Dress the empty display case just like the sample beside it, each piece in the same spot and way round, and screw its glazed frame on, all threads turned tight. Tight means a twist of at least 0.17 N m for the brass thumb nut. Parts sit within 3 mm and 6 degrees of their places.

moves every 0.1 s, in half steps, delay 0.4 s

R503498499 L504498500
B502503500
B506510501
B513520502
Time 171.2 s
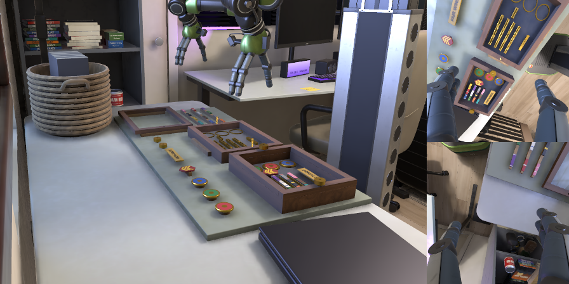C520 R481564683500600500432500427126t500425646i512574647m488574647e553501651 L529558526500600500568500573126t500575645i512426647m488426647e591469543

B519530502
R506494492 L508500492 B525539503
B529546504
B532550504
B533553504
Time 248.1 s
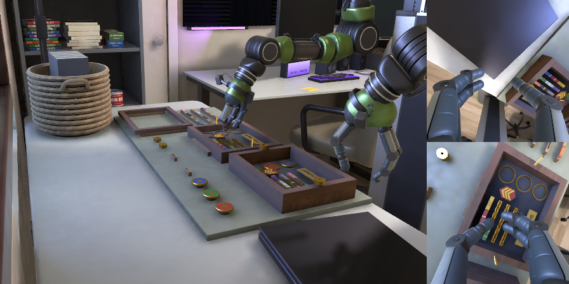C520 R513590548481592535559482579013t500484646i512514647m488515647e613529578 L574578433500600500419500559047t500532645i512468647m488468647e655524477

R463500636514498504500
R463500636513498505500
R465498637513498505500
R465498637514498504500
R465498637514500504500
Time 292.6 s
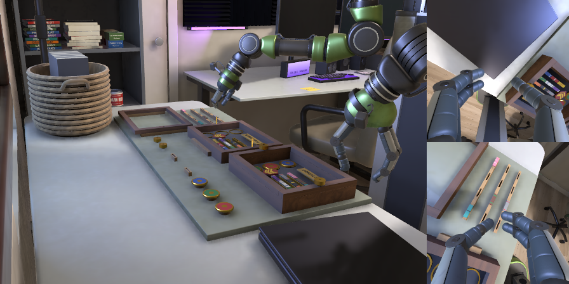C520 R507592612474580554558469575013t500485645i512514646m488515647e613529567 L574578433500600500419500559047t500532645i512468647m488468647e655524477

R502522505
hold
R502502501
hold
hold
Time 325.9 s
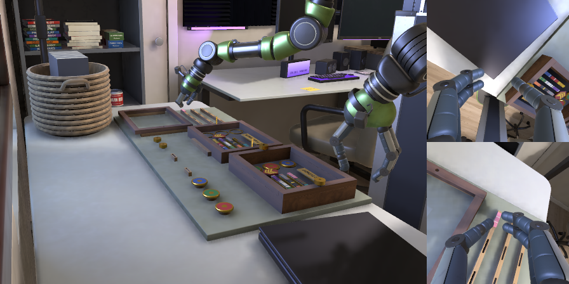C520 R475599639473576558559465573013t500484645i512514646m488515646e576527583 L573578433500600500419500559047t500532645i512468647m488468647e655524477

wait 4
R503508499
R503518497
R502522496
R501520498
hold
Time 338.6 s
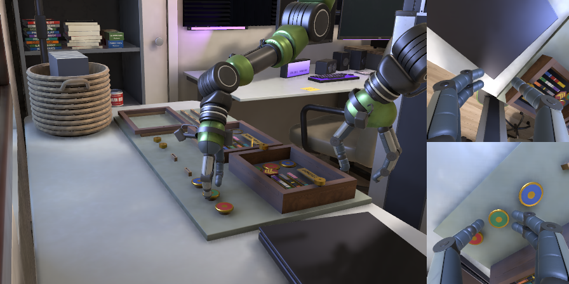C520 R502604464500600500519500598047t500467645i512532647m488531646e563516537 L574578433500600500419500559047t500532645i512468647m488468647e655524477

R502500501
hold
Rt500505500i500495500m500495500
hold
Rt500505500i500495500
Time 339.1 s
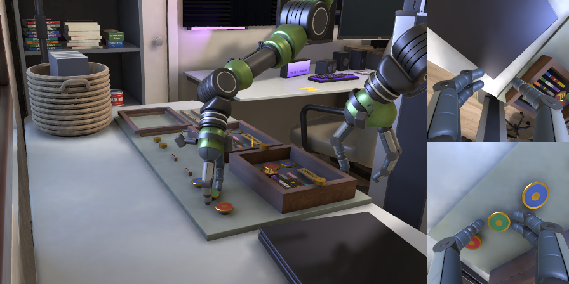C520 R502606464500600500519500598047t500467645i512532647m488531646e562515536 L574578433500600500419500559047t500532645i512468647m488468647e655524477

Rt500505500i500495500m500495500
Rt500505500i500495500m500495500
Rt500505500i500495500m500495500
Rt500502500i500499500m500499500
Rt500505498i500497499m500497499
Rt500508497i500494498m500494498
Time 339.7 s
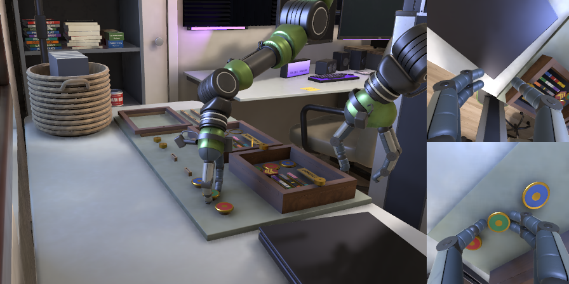C520 R502607464500600500519500598035t500473645i512526647m488526647e562515536 L574578433500600500419500559047t500532645i512468647m488468647e655524477

Rt500509497i500493498
Ri500492498m500493498
hold
Rm500493498
hold
hold
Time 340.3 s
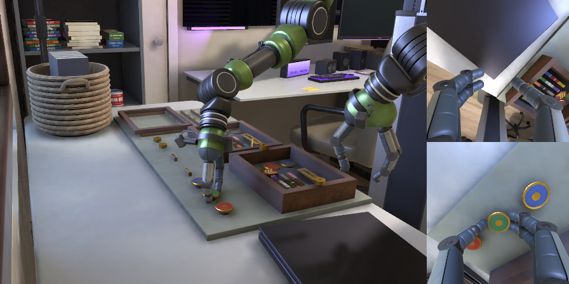C520 R502607464500600500519500598033t500475645i512525647m488525647e562515536 L574578433500600500419500559047t500532645i512468647m488468647e655524477

hold
hold
R504496502
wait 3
R502484505499500502500
R501466507501500503500
R501442518503500508500
R501424533505500513500
R504420562508500518500
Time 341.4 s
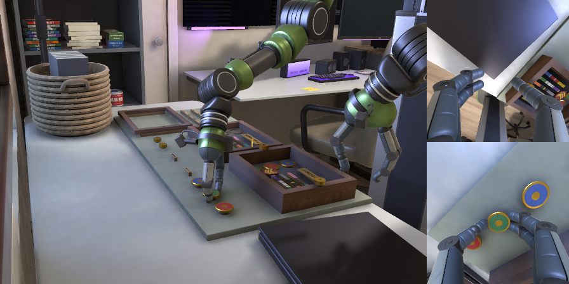C520 R502606464500600500519500598033t500475645i512525647m488525646e562515536 L574578433500600500419500559047t500532645i512468647m488468647e655524477

R504426590509500521500
R502450616509500521500
R500474630508500518500
R499492638506500516500
R501498639507500514500
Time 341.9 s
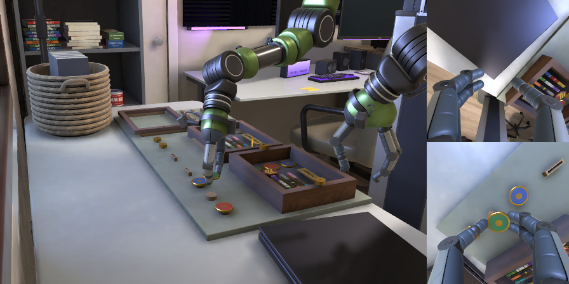C520 R502594470492600503518498598033t500475645i512525647m488525646e573523547 L574578433500600500419500559047t500532645i512468647m488468647e655524477

R501500639507500514500
R501500639507500514500
R500500641507500514500
R501498639506500516500
R501498639506502516500
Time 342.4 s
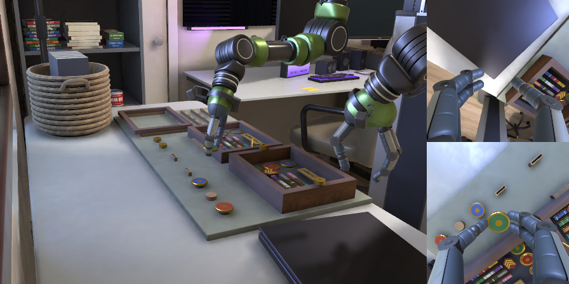C520 R501589498480598508519496598033t500475645i512525647m488525646e587529563 L574578433500600500419500559047t500532645i512468647m488468647e655524477

R501500639508502516500
R501500639508500516500
R501500639509500515500
R501502639507500514500
R501508633506500516500
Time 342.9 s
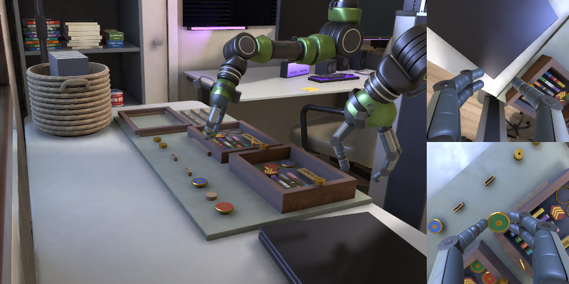C520 R500589525470595511519495598033t500475645i512525647m488525646e599531572 L574578433500600500419500559047t500532645i512468647m488468647e655524477

R502526616508500518500
R503544592509500519500
R502550562508502516500
R502546538506502511500
R500536520
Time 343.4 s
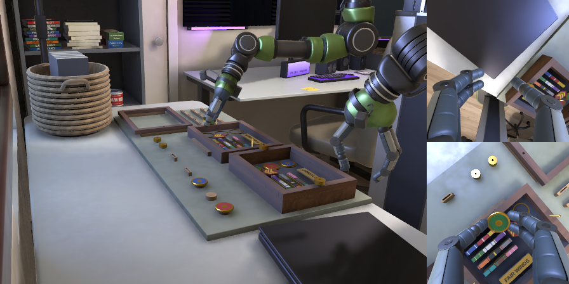C520 R500590556459590516520492598033t500475645i512525647m488525646e613530572 L574578433500600500419500559047t500532645i512468647m488468647e655524477

R502528510
R503518503
hold
hold
hold
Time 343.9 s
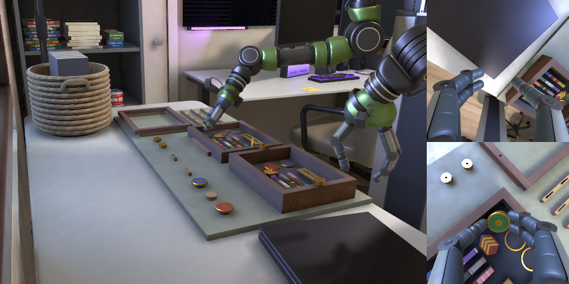C520 R500600567451585520521490597033t500475645i512525647m488525646e614529571 L574578433500600500419500559047t500532645i512468647m488468647e655524477

hold
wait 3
R502504501501500503500
R502508501503500503500
R502510501
R502508501
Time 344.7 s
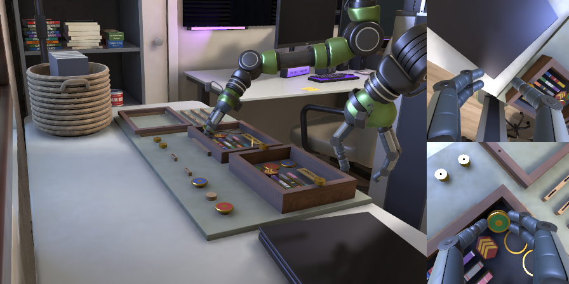C520 R500601567451585520521490597033t500475645i512525647m488525646e614529571 L574578433500600500419500559047t500532645i512468647m488468647e655524477

hold
R502502501
hold
hold
hold
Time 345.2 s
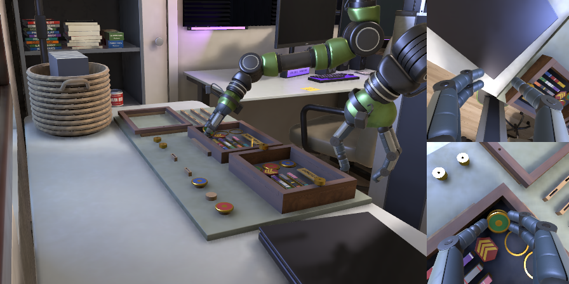C520 R500603567450584521522489597033t500475645i512525647m488525646e614529571 L574578433500600500419500559047t500532645i512468647m488468647e655524477

hold
hold
Rt500504499i500496499m500496499
Rt500501500i500499500m500499500
Rt500499500i500502500m500502500
Rt500497500i500503500m500503500
hold
hold
Ri500501500m500501500
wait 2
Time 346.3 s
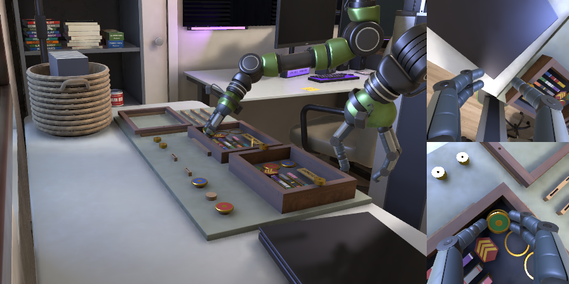C520 R500603567450584521522489597038t500472645i512527647m488527647e614529571 L574578433500600500419500559047t500532645i512468647m488468647e655524477

R502498501
R502496501
R502494501
hold
hold
Rt500499500
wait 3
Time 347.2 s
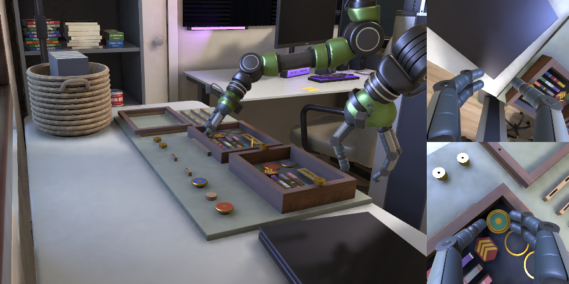C520 R500603567450584521522489597040t500471645i512528647m488528647e614529571 L574578433500600500419500559047t500532645i512468647m488468647e655524477

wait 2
R500484500
R500468500
R500450500499496493500
R500438500495490485500t500503500i500495500m500496500
R497428497493484475500t500504500m500495500
R496426490493480469500t500504500
R496434479493478465500t500501500m500499500
R496444468492478462500t500504499i500496499m500497499
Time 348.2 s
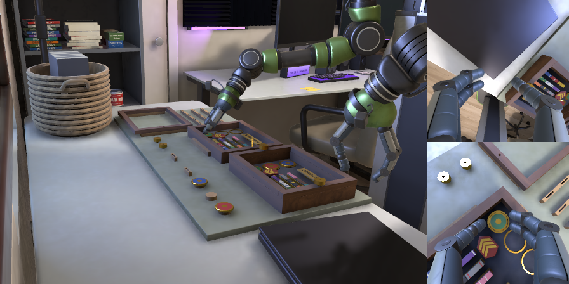C520 R500599567451585521521489597040t500471645i512528647m488528647e615529571 L574578433500600500419500559047t500532645i512468647m488468647e655524477

R495452461491478459500t500501500i500499500m500499500
R494458456491478459500t500503499i500497499m500497499
R494460456492478462500t500500501i500501500m500500501
R494464458491478464500
R495468465493482469500
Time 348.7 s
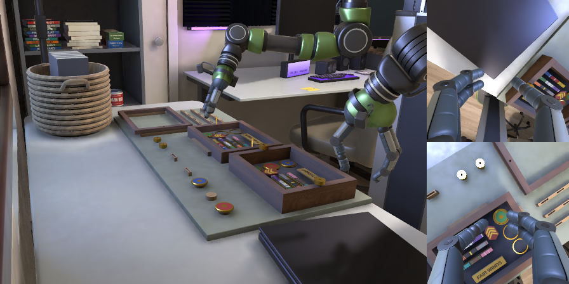C520 R499585564468594510505491599031t500475645i512523647m488523646e604530571 L574578433500600500419500559047t500532645i512468647m488468647e655524477

R496476472495486476500
R501484483495492485500
hold
R503496499499498497500
hold
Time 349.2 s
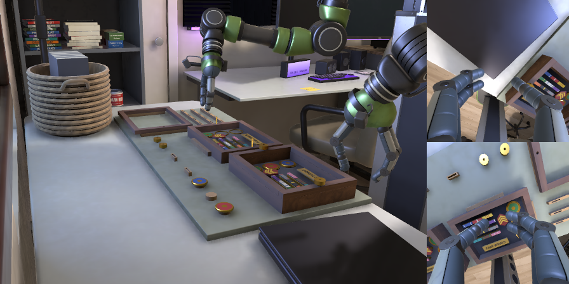C520 R498578555493600502488498599029t500476645i512522646m488523647e586530572 L573578433500600500419500559047t500532645i512468647m488468647e655524477

hold
hold
B499493494
B498480483
B496466472
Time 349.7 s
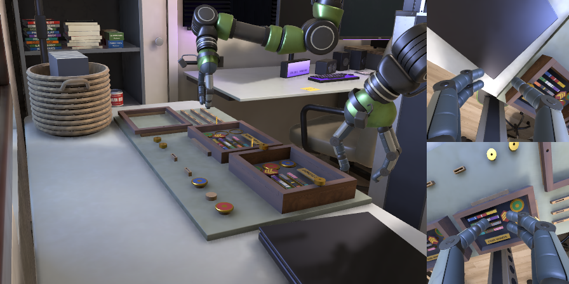C520 R498576553500600500484500599030t500476646i512522646m488523647e581529571 L574578433500600500419500559047t500532645i512468647m488468647e655524477

B495456463
B493449458
R498502506 B493447456
B493451458
B494459464
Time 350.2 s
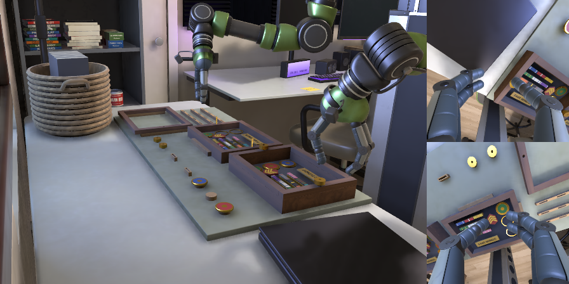C520 R492575569500600501490499599030t500476646i512522646m488523647e577529581 L561578445500600501423499564047t500532645i512468647m488468647e646524483

B496469473
B498482484
B500492492
B501490490
B503477480
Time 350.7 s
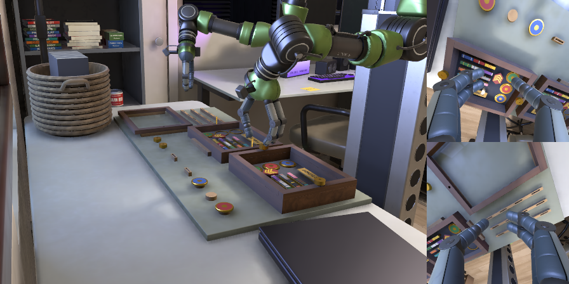C520 R479576616500600499505501600030t500476646i512522646m488523647e566529613 L528578483501600500434501575047t500532645i512468647m488468647e619524506

B504463469
B505453460
B506448455
B506448455
B505453460
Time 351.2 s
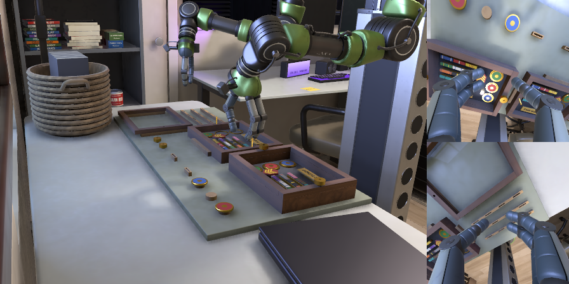C520 R477574629499600501511499599030t500476646i512522646m488523647e562529625 L518578494500600501438499579047t500532645i512468647m488468647e609524514

B504462467
B502474476
B501488488
hold
hold
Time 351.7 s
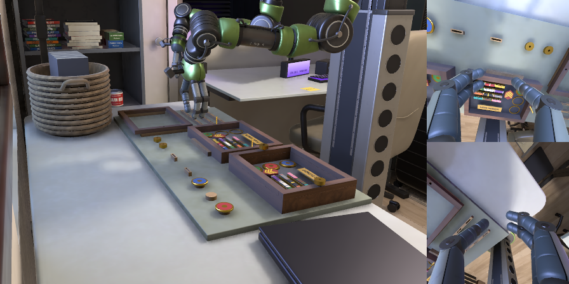C520 R468577677500600499527500596030t500476646i512522646m488523647e553529656 L486578537501600500452501588047t500532645i512468647m488468647e581524539

hold
hold
hold
hold
hold
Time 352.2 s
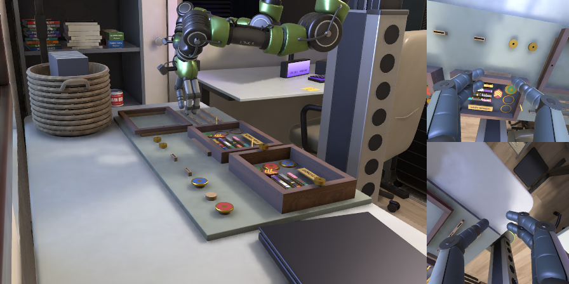C520 R469575684500600500530500595030t500476646i512522646m488523647e552529664 L483578543500600500455500589047t500532645i512468647m488468647e575524547

hold
hold
R503500499 L503502499
R502512501e497512501 L502512501e498512499
R502528501e497528501 L502526501e498528499
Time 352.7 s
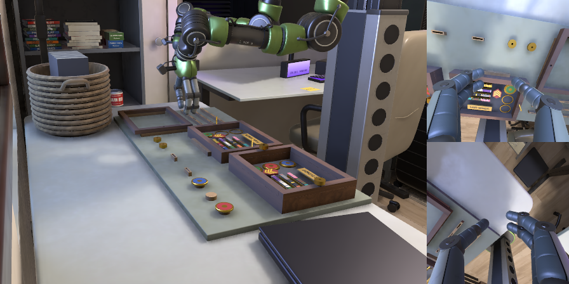C520 R468576685500600500530500595030t500476646i512522646m488523647e551529664 L482578545500600500455500589047t500532645i512468647m488468647e575524547

R503540499e498544499 L502540501e498542499
R503540499e498546499 L503542499e498544499
R503530499e497534501 L503530499e498534499
hold
L503504499
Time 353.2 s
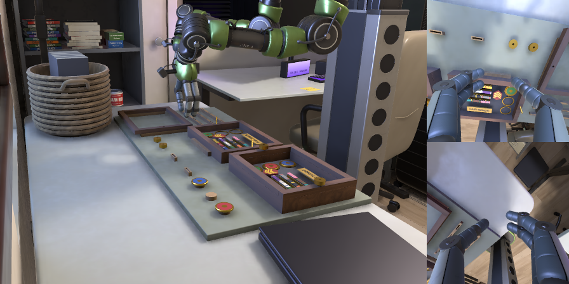C520 R468580685500600500530500595030t500476646i512522646m488523647e551532664 L482582545500600500455500589047t500532645i512468647m488468647e575527547

hold
hold
L507502477500496500500
R501498498 L514504452500490500500
L523508419500482500500
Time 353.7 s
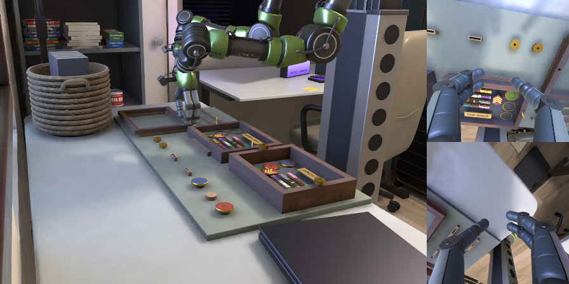C520 R468584685500600500530500595030t500476646i512522646m488523647e551537664 L482586545500600500455500589047t500532645i512468647m488468647e575532547

L531510394500478500500
L536512378500474500500
L539512371500474500500
L539512369500472500500
L539512369497472501500
